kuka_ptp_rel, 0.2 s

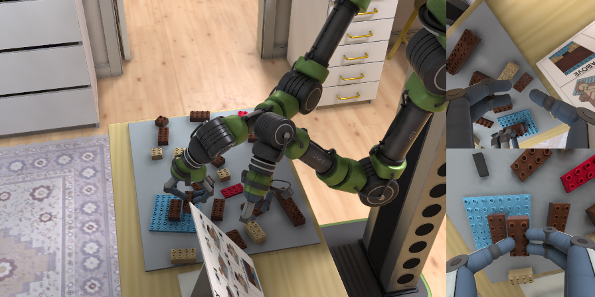R joints -37 37 68 -29 -78 -133, 629 125 66, 0 0 -100, -98 20 0, 14, tips 0 -16 129, 12 16 131, -12 15 130. L joints -3 7 127 -31 -104 -144, 484 260 127, 1 0 -100, 65 76 0, 24, tips 0 21 130, 12 -20 130, -12 -20 130. Torso joints 627. Base. Camera 733 1135 1200, -14 -72 -68, -98 19 0

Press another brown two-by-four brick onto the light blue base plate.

R: PTP_REL {A1 -0.07, A2 -0.28, A3 -1.23, A4 -0.21, A5 1.50, A6 0.32}
R: GRIP(0.3)
L: GRIP(24.1)
